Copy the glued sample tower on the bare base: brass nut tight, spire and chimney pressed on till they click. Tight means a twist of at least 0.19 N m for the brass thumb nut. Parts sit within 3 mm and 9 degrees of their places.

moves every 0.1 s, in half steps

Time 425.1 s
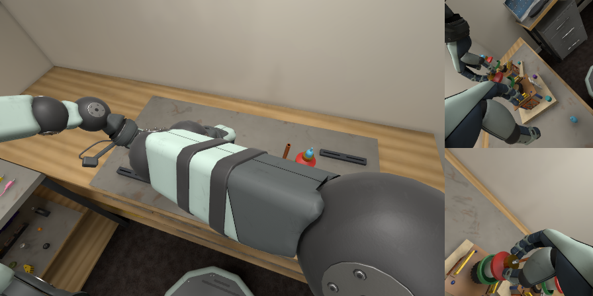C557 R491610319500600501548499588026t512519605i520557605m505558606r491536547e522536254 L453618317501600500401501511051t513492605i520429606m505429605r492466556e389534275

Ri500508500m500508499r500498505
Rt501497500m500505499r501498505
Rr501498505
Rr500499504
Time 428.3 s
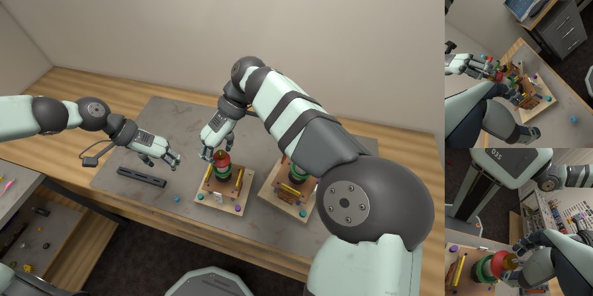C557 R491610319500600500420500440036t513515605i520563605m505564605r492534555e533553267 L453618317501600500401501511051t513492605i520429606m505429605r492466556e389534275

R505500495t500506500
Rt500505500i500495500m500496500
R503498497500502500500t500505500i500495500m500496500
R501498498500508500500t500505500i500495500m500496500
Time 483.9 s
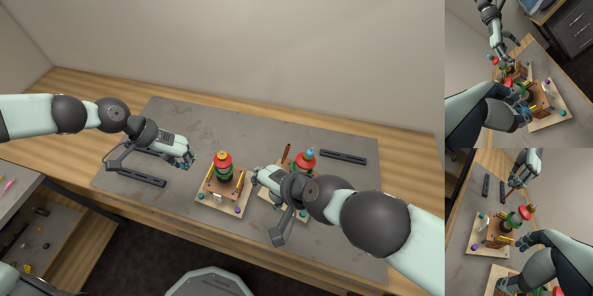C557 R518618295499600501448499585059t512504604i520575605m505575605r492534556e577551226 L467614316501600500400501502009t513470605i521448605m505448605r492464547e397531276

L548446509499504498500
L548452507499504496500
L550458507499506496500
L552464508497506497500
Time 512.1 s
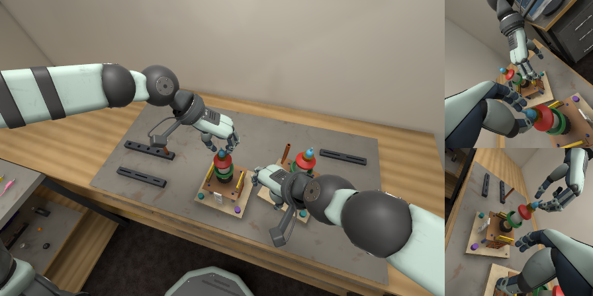C557 R519619295499600501448499585059t512504604i520575605m505575605r492534556e578551226 L492604319500600500400500508018t513475604i520445605m505444605r492466555e415530280

Lt500497500i500502500m500502500r499500500
Lt500503501i500499500m500500501r500500501
Lt500498501i500503500m500504500
Lt500499500i500501500m500502500
Lt500494498i499503499m500504498r500500499
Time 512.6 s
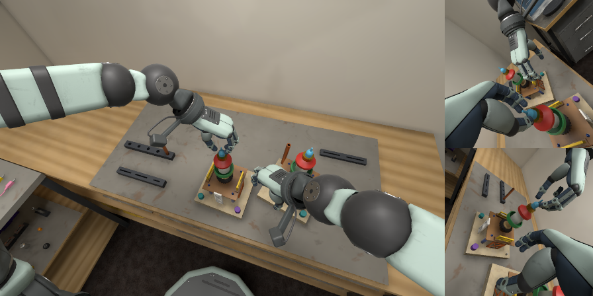C557 R519619295499600501448499585059t512504604i520575605m505575605r492534556e578551226 L492603319500600500400500508014t513474604i520447605m505447605r492466555e415531280

Lt500498500i500501500m500502500r500500501
Li500499500m500501500r500500501
Lt500496499i500501500m500502499r500500499
Lt500501500i500501500m500501500r499500500
Lt500499500i500500501m500501500r500500499
Lt500495499i500501500m500502500r500500499
Lt500501501m500499501r500500501
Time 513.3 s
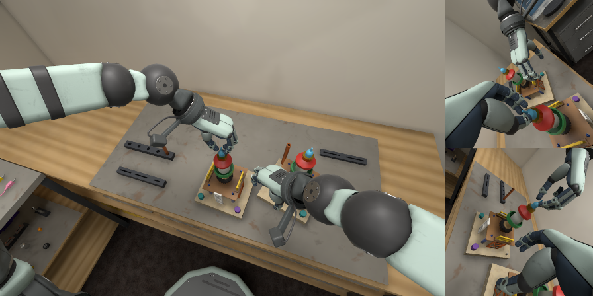C557 R519619295499600501448499585059t512504604i520575605m505575605r492534556e578551226 L492603319500600500400500508008t513470604i520448605m505450605r492466555e415531280

Li500502500r500500501
hold
hold
Lt500501500
Lt500498500i500502500m500503500
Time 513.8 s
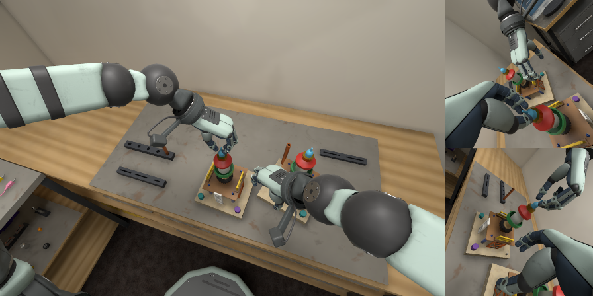C557 R519619295499600501448499585059t512504604i520575605m505575605r492534556e578551226 L492603319501600500400500508009t513471605i520450605m505449606r492466556e415531280

L499498498t500495500i500505500m500506500
L499498496i500505500
L499498496t500495500i500505500m500506499
Lm500502499
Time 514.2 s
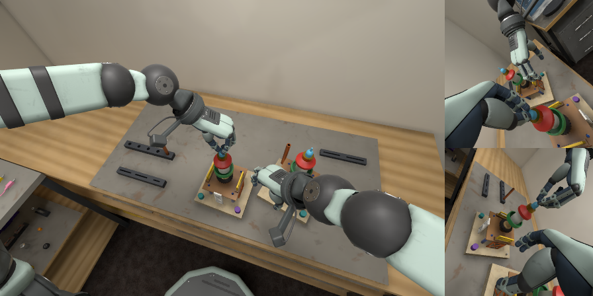C557 R519619295499600501448499585059t512504604i520575605m505575605r492534556e578551226 L492603319500600500400500508000t513467605i520455606m505456605r492466556e415530280

L499500498t500493498i499503499m500503499r500500499
L499504498t501486494i498506497m499506497r500500497
L499506498t503479489i498509495m499510494
L498506499m499508495
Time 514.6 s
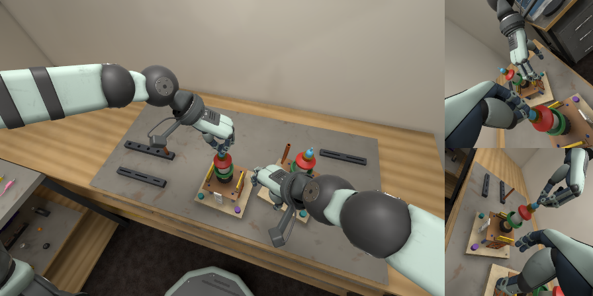C557 R518618295499600501448499585059t512504604i520575605m505575605r492534556e578551226 L492604319501600500400501508000t513462603i519458604m505461603r492466553e415531280

L498508499t503482491i498509496m500506497r500500498
L498510499r500500498
L498510499t503483492r500500498
L495512497t501488495i500501500m498503499r500500498
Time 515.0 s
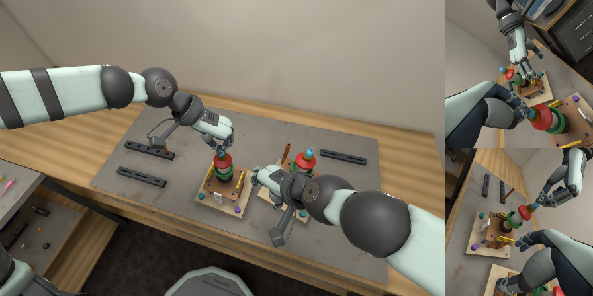C557 R518618295499600501448499585059t512504604i520575605m505575605r492534556e578551226 L492604319501600501400501508000t513462603i518462602m506461603r492466551e415531280

L495516497t501493498i500498501m499501500r500499498
L496520499t500497499i501497501m499499501
L496522499r500499501
L496524499r500500502
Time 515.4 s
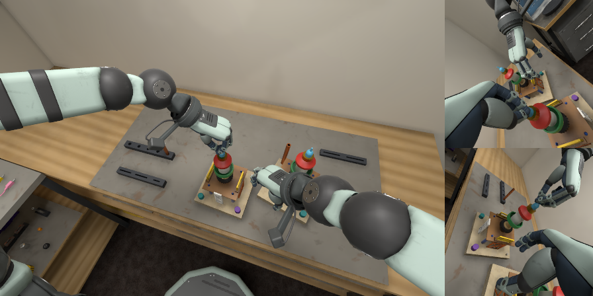C557 R518618295500600501448499585059t512504604i520575605m505575605r492534556e578551226 L491605319501600501400501508000t512462603i519462602m505462602r492465550e415531281

hold
Li500497502
hold
hold
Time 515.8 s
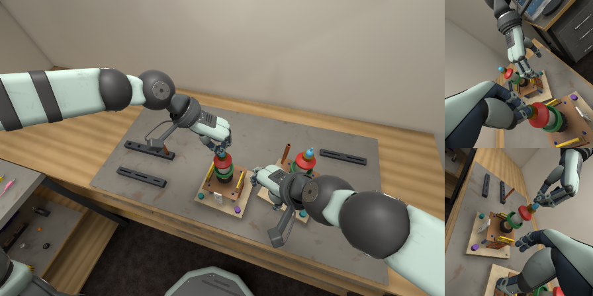C557 R518618295500600501448499585059t512504604i520575605m505575605r492534556e577551226 L491606319501600501400501508000t512463603i519462603m505462602r492465551e415531281

L502514499
L502510499
L502504501
L502500501
L501496502
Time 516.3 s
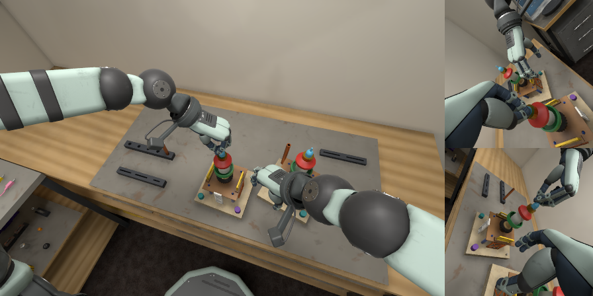C557 R518619295499600501448499585059t512504604i520575605m505575605r492534556e577551226 L491606319501600500400501508000t512463603i518462603m505462602r492465551e415531281

L501494502
L498490501
L498488501t501496499
L494488500t501495499i500499500m500501500
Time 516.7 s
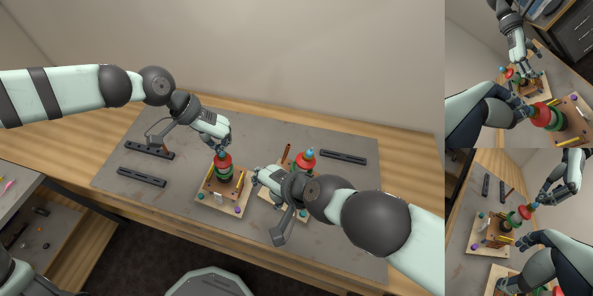C557 R519619296499600501448499585059t512504604i520575605m505575605r492534556e578551226 L491604319500600500400500508000t512461603i519459604m505459604r492465551e414531280

L492488500t501495498i500502499m500502499
L490486501t501494498m500503499
L490482501t501493497i499503499m500504498r500500499
L490480501t501492497i499503499
